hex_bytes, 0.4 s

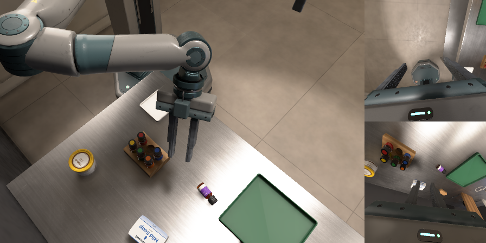R -7 687 283, -10 84 -53, 95 -8 -31, 34. L 329 518 670, 0 100 0, -55 0 -83, 128. Camera 841, 0 88 48, 100 0 0

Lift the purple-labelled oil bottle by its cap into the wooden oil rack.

7F38B68B096D83EB47BBF8007FF8008008007FF000
